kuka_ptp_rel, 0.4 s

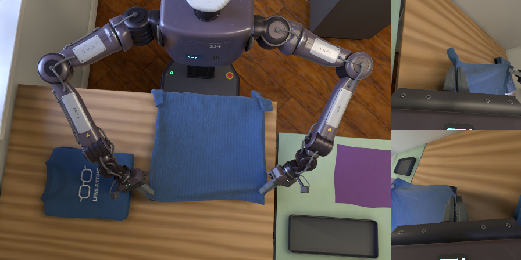R joints 101 58 -118 92 -19 20 -59, 635 -182 911, 46 65 -60, 39 -76 -52, 3. L joints 74 75 -87 98 -23 16 -56, 608 261 903, 59 -60 -53, -15 -73 66, 3. Torso joints 649. Base. Camera 549 -18 2074, -14 0 -99, -5 100 1

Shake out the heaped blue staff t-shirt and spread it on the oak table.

R: PTP_REL {A1 0.24, A2 0.40, A3 -0.01, A4 0.61, A5 -0.11, A6 -0.26, A7 -0.06}
R: GRIP(0.1)
L: PTP_REL {A1 0.00, A2 0.43, A3 0.04, A4 0.54, A5 0.08, A6 -0.10, A7 0.02}
L: GRIP(4.5)
SET_base({forward 79.1, left -2.3, turn_left 0.10})
